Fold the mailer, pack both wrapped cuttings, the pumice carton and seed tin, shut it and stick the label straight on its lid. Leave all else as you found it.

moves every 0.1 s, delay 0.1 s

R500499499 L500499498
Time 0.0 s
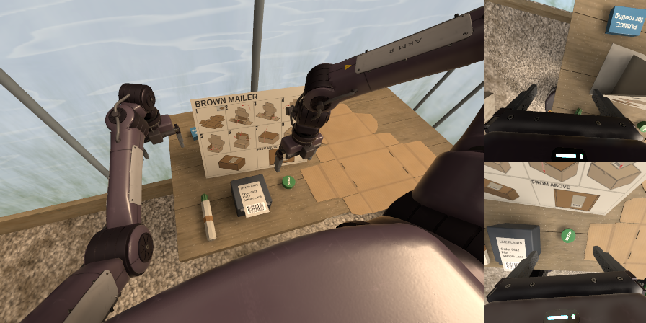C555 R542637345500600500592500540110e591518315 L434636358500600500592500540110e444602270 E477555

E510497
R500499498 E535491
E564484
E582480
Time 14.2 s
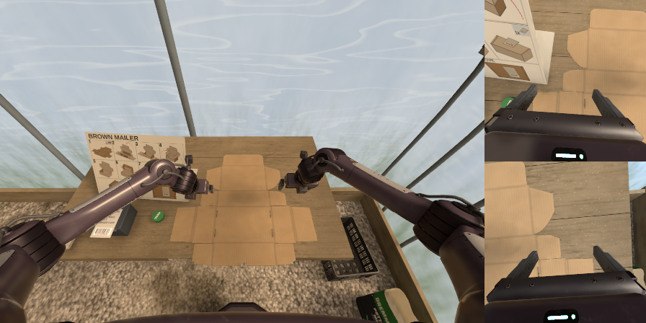C550 R555679368500595531600500501110e598590288 L452676355499594535600501499110e398594278 E500549

L491510481495498499500e495496499
L497504492
L500500498499500500500
hold
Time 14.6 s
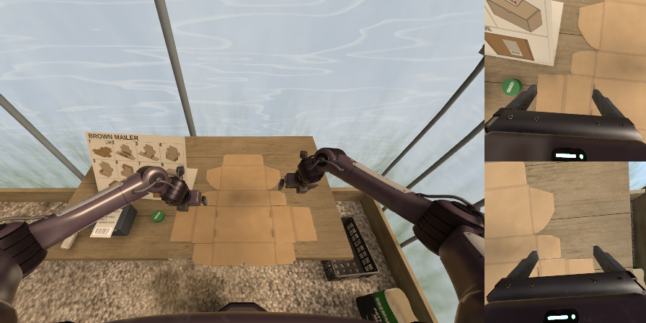C550 R555679368500595531600500501110e598590288 L449679350500595531600500501110e396593277 E500549

L500498500
R500500499 L500499500500500500460
R500518499 L500502502501500500460
R500541498500500500460 L500505505501500500460
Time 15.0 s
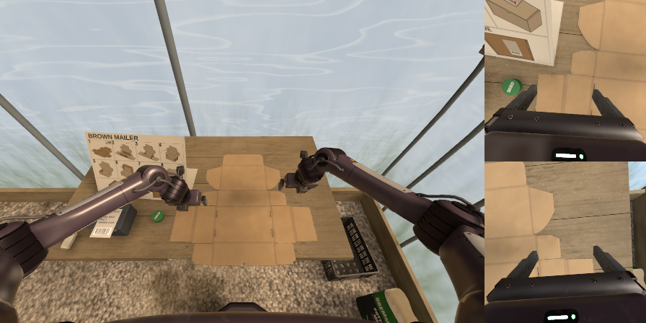C550 R555680369500595531600500501110e597591288 L449679350500595531600500501110e396593277 E500549

R499543498500500500460 L500507507
R500529499501500500460 L500508508500500500460
R500515499501500500460 L500508508500500500460
R501504498500500500460 L500507507500500500460
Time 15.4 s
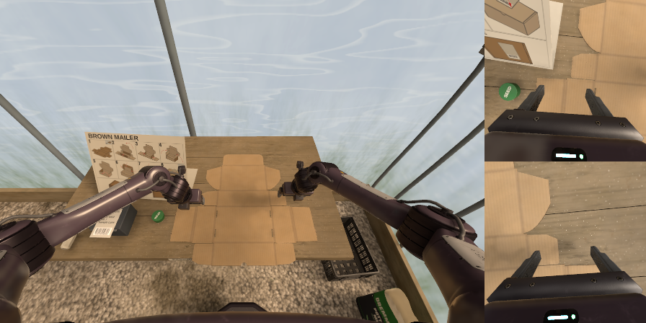C550 R555696368500595531600500501077e592596287 L449683354500595531600500501065e399594279 E500549

R500499498500500500460 L500506507500500500460
R500499499500500500460 L500507507500500500460
R500499499500500500460 L501507507500500500464
R500499499500500500464 L500508507
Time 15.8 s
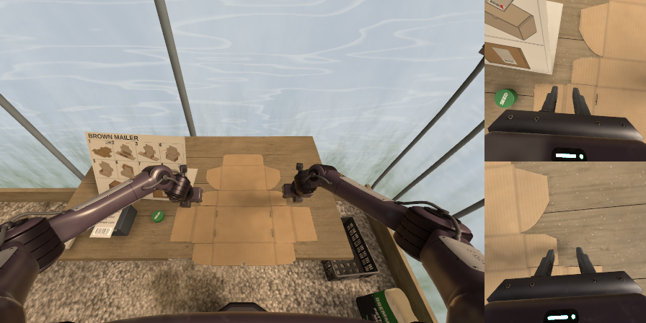C550 R555696368500595531600500501029e591596288 L449686358500595530600500501014e402596281 E500549

L500508507
L500507506
L500507507
L500507507
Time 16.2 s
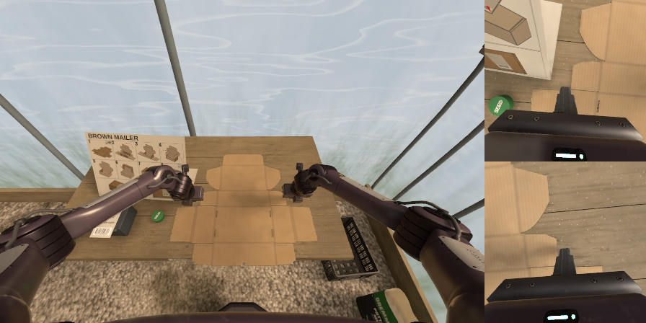C550 R555696368500595531600500501000e591596288 L449691362500595530600500501000e405597283 E500549

L499507507
L500507508
L500507508
L501506507
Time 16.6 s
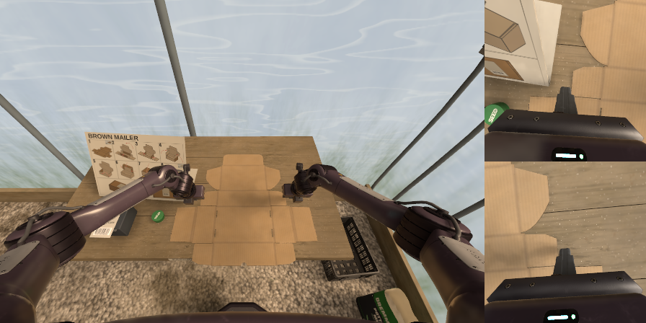C550 R555696368500595531600500501000e591596288 L449694365500595530600500501000e409598286 E500549

L500505505
L500504502
hold
L500500499
